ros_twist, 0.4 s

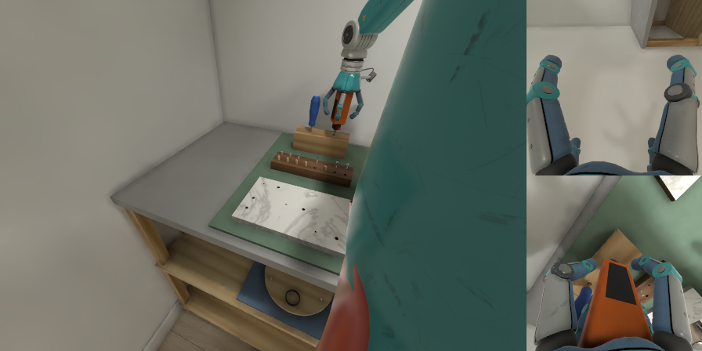R 263 -761 160, 2 -1 -100, -13 99 -1, 64, tips 0 -39 123, 39 0 123, 0 39 123, -39 0 123. L 476 309 184, 55 -84 0, -58 -38 -72, 126, tips 0 86 115, 86 0 115, 0 -86 115, -86 0 115. Base. Head -57 37. Camera 123 -73 389, 43 -67 -60, -84 -54 0

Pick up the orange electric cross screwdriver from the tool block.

right_twist: {linear: {x: 0.000, y: 0.000, z: 0.000}, angular: {x: 0.00, y: 0.00, z: 0.00}}
right_gripper: {position: 0.054}
right_thumb: {thumb_x: 0.000, thumb_y: 0.014, thumb_z: 0.000}
right_index: {index_x: -0.016, index_y: 0.000, index_z: 0.000}
right_middle: {middle_x: 0.000, middle_y: -0.016, middle_z: 0.000}
right_ring: {ring_x: 0.016, ring_y: 0.000, ring_z: 0.000}
left_twist: {linear: {x: 0.000, y: 0.000, z: 0.000}, angular: {x: 0.00, y: 0.00, z: 0.00}}
left_gripper: {position: 0.126}
left_thumb: {thumb_x: 0.000, thumb_y: 0.000, thumb_z: 0.000}
left_index: {index_x: 0.000, index_y: 0.000, index_z: 0.000}
left_middle: {middle_x: 0.000, middle_y: 0.000, middle_z: 0.000}
left_ring: {ring_x: 0.000, ring_y: 0.000, ring_z: 0.000}
cmd_vel: {linear: {x: 0.000, y: 0.000}, angular: {z: 0.000}}
head: {pan: 0.00, tilt: 0.00}
